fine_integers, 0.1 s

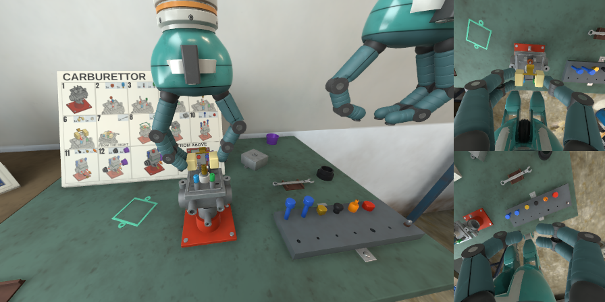R 372 -242 219, 1 0 -100, -34 -94 0, 19, tips 0 -19 130, 12 17 131, -12 17 131. L 399 -6 168, 0 -1 -100, 0 -100 1, 43, tips 0 30 145, 12 -30 147, -12 -30 147. Base. Head -9 29. Camera 198 -14 283, 87 -13 -48, -15 -99 0
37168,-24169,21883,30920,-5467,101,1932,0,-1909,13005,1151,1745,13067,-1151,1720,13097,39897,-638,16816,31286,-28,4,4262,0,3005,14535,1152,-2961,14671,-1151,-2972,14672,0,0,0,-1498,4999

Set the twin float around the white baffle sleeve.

37160,-24171,21877,30920,-5466,98,1966,0,-1981,13009,1151,1802,13080,-1151,1711,13105,40094,-669,16516,31287,-31,2,2781,0,2088,14344,1151,-2312,14577,-1152,-2320,14578,0,1,0,-1472,4990
